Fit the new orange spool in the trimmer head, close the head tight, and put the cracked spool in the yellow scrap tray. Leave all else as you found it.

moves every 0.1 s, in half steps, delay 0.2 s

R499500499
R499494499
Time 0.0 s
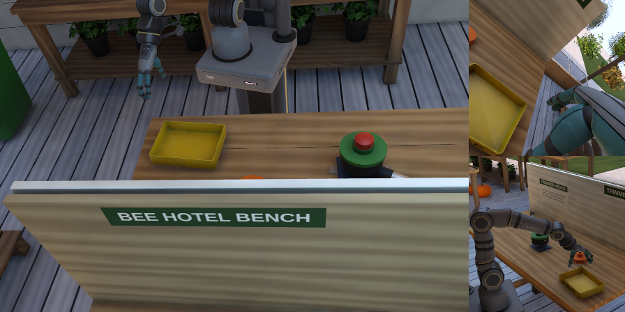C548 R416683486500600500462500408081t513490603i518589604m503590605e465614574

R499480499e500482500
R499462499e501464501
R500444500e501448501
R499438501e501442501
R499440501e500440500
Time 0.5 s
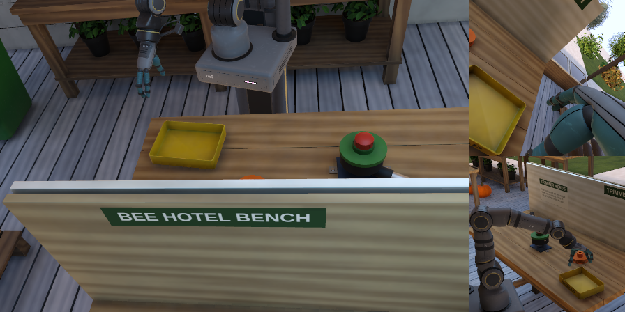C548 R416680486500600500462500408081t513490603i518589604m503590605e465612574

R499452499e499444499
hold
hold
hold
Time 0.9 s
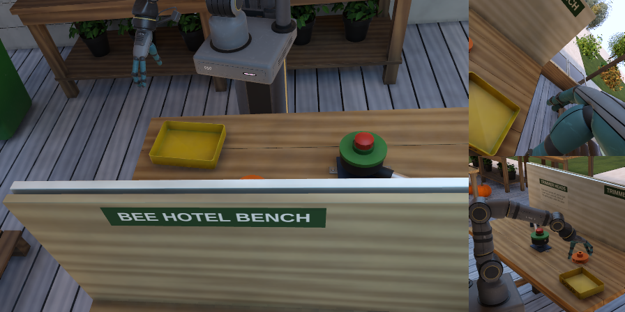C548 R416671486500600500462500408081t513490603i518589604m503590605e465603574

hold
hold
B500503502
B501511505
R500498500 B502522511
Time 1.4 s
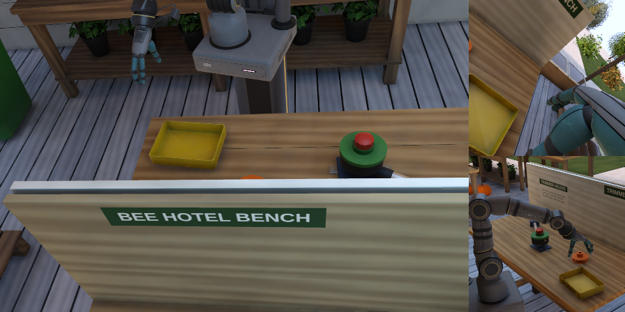C548 R416669486500600500462500408081t513490603i518589604m503590605e465600574

B502534517
B502544522
B503553526
B503560530
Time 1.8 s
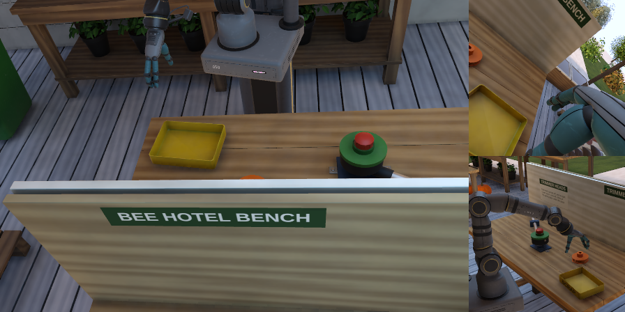C548 R429669479500600500465500406081t513490603i518589604m503590605e473600570

B503565533
B503569535
B503570535
B503570535
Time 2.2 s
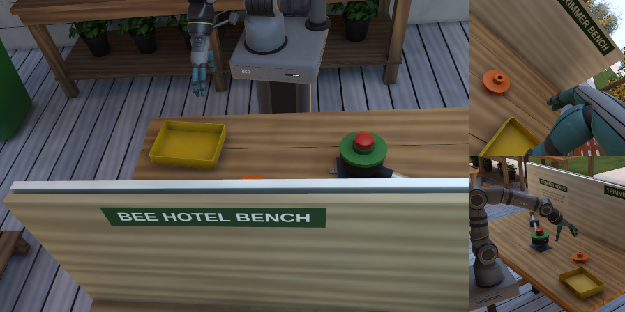C548 R462669465500600500473500404081t513490603i518589604m503590605e496600560

B503567533
B503562531
B503555528
B503547524
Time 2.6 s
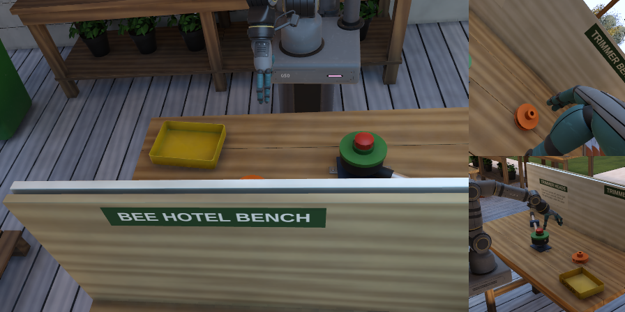C548 R500669453500600500483500401081t513490603i518589604m503590605e525600551

B502538519
B502528514
B501517509
hold
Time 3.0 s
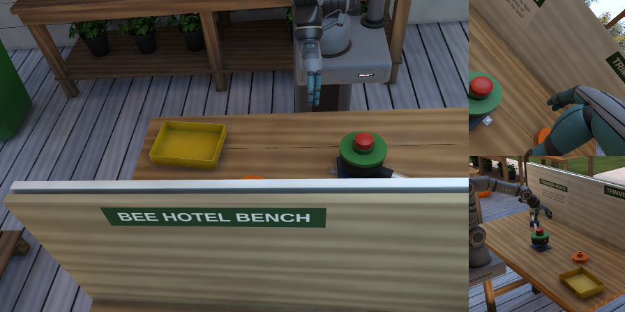C548 R526669447500600500490500401081t513490603i518589604m503590605e546600546

hold
hold
hold
hold
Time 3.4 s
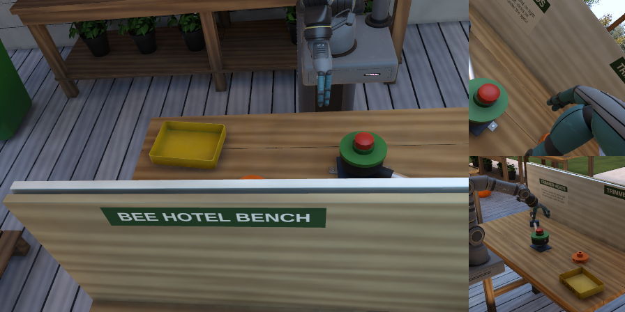C548 R529669447500600500491500400081t513490603i518589604m503590605e550600545

hold
hold
R508510494500528500500t500504501i500496501m500496500
R518518487500556500500t500510501i500490501m500490500
R526526481500580500500t500511501i500487501m500488500
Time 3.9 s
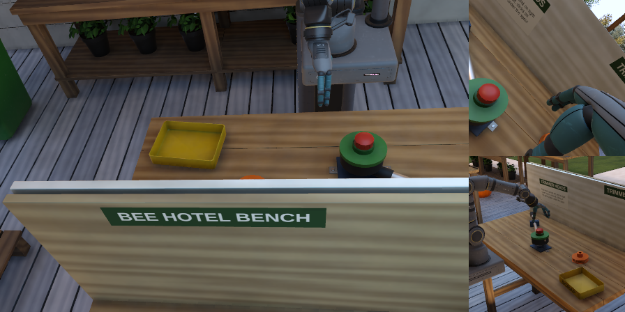C548 R529669447500600500491500400081t513490603i518589604m503590605e550600545

R532526477500590500500t500512500i500489500m500488500
R532526475497596500500t500507501i500497500m500498500
R530524473496598502500t501527497i500484499m500491499
R530524473496598502500t500502500i500498500m500496500
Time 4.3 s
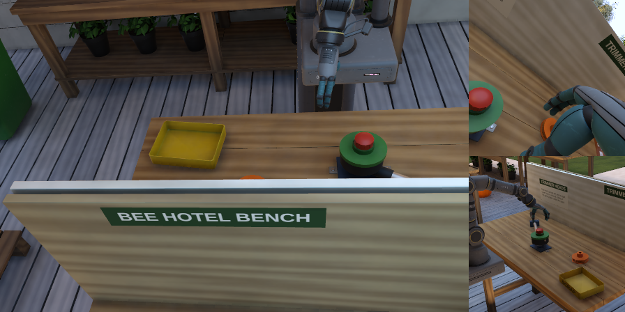C548 R533673445500600502458502409062t513502605i518575606m503577605e552600543

R530524473496598502500t501521496i500485498m500489499
R532526475499596501500t500490500i500505500m500501500
R530526476499596501500i500506500
R530528476499596501500
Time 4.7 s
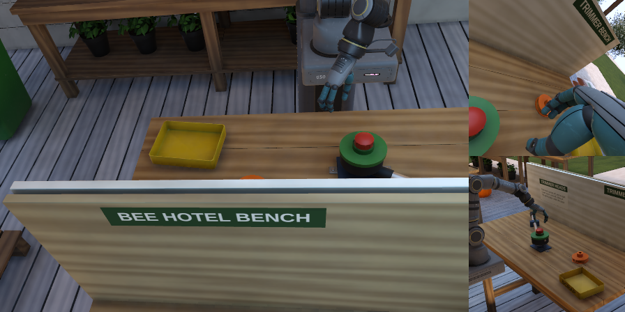C548 R538677441501600501419501442039t513516604i518566605m503570605e552602532

R532528477499596501500
R532528477499598501500
R533530479500596500500
R532530480500596500500
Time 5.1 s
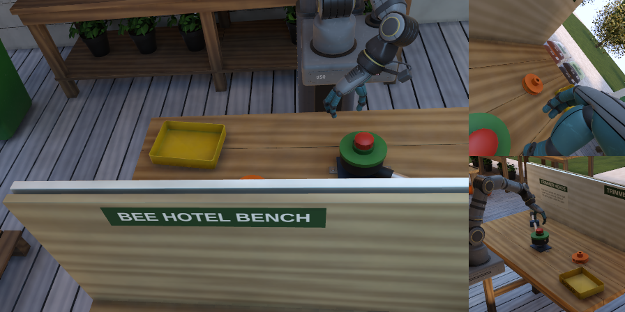C548 R543681437500600500401500490052t513508604i518572605m503572605e553607515

R532530480500596500500
R529530480500596500500
R529532480500594500500
R525534482500592500500
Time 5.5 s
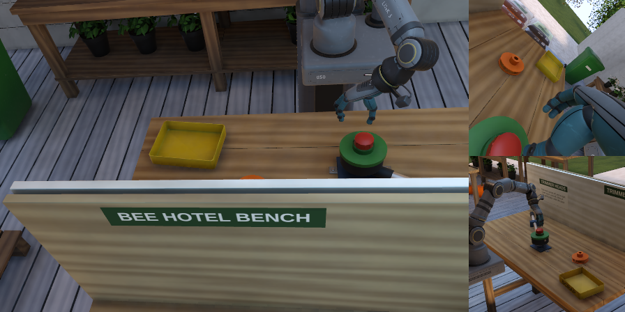C548 R548685434500600500409500541052t513507604i518572605m503572605e556618500

R519534485500586500500
R512526490500564500500
hold
hold
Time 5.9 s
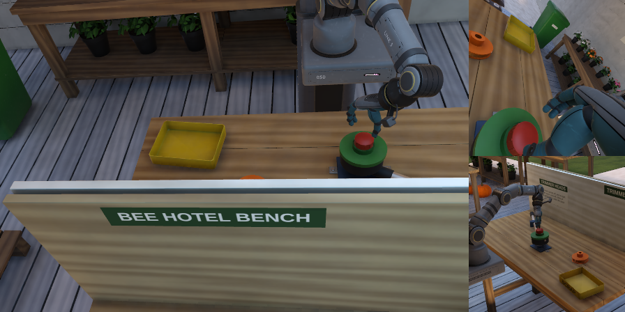C548 R552691431500600500440500580052t513507604i518572605m503572605e558632489

hold
hold
hold
hold
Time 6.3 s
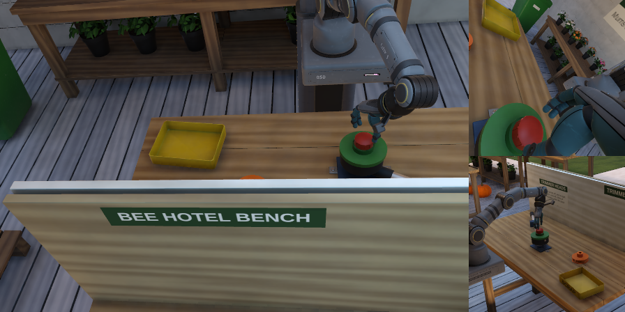C548 R553693430500600500453500588052t513507604i518572605m503572605e558638486

hold
R497498500
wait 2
R497516503
R497532503
R499546504
R500546503t500504500i500497500m500497500
R499534501t500506500i500495500m500495500
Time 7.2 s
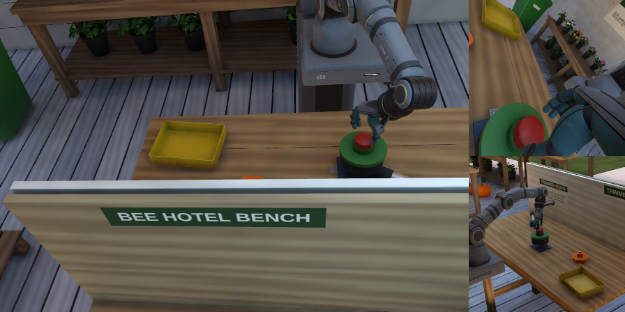C548 R553694431500600500453500588052t513507604i518572605m503572605e557638486

Ri500495500
Rt500505500i500495500m500495500
R499502501t500499500i500495500m500495500
Ri500495500
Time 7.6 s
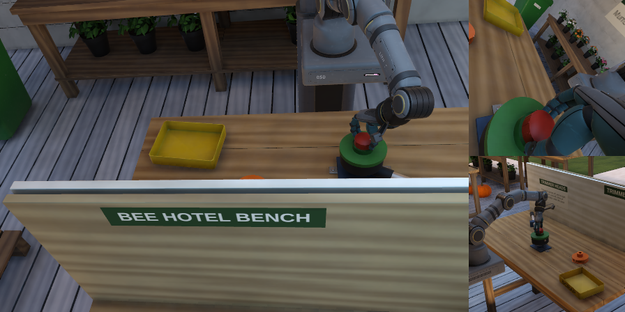C548 R553700431500600500453500588045t513511605i518568605m503568605e557639485

Ri500501500m500495500
Rt500508499i500496499m500499500
Rt501522497i500488498m500496499
Rt503533491i499480495m500492497
Rt503531492m500491497
R500498500501496499500i499480495m500490498
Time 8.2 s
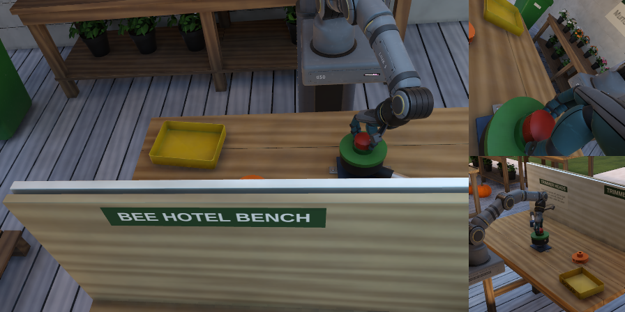C548 R553701431500600500453500588039t512512604i518564605m503564605e557639485

R499498501501480499500t503532490i499477494m501489497
R499500501500458500500t504534489i499476493m501488497
R499500501500420500500
R497498500500386500500e509420549
R496498499500362500500t498533489m501490497
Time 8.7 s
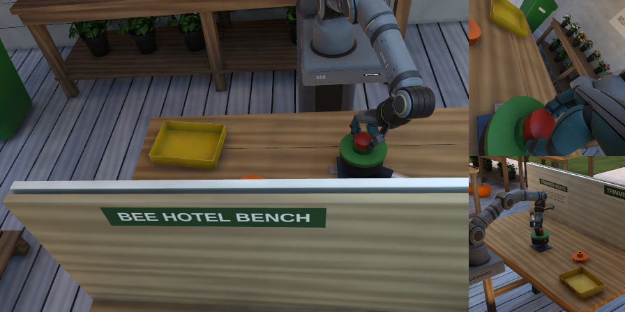C548 R553701431500600500446500584037t514513604i517564605m503563605e558637486

R497498497500350500500
R497498497499344501500t495534489
R499498499500344503500
R499498501501344501500
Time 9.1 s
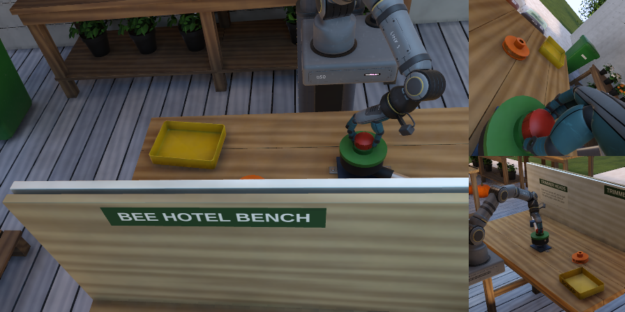C548 R553701431500600500407500536037t515513605i517564605m503562605e559624495

R499498501501344501500
R497500503500346500500
R497500503500348500500t503534489i500477493
R499500504500366500500
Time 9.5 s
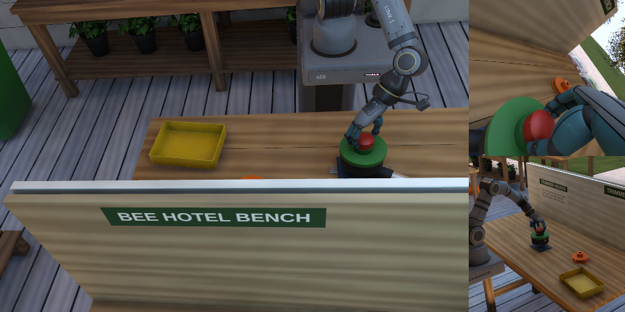C548 R553701431500600500411500454037t511513604i518563605m503563605e556611508

R499500504500384500500
R497500503500398500500
R497502503500404500500
R496502502500406500500t505532490i497476493m500486496
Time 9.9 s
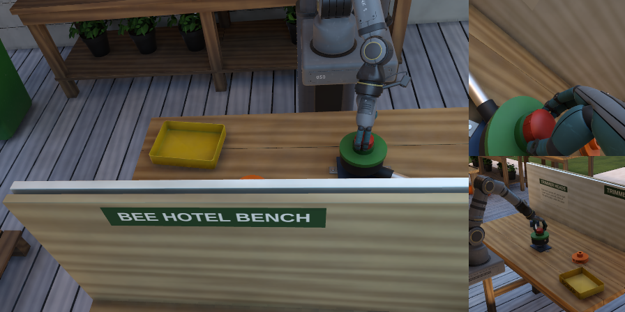C548 R553701431500600500467500406037t511514604i520564605m504564605e550606518

R496502502500406497500
R497502500500398497500e314582495
R497498500501382496500
R496496499501364496500t505533489m501488497
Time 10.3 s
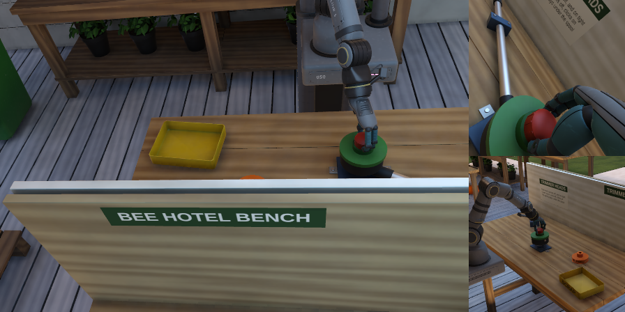C548 R553701431498600500518501402037t511514604i518564605m503564605e534608519

R494496500501354496500
R494498500501348496500
R494498500501346496500
R497498500501344496500
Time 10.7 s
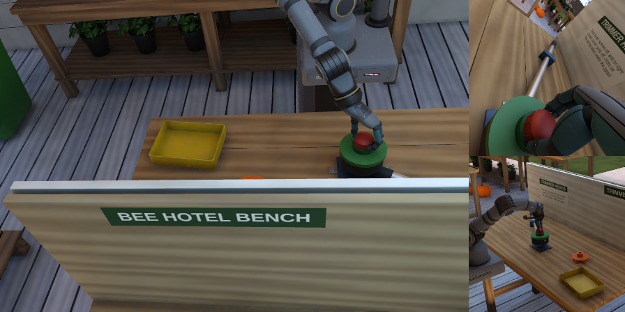C548 R553701431497600500576502434037t512514604i517564605m503564605e507629515

R497498500503344497500
R497500500503346497500t501534489
R497500500503346500500
R497498500503358500500
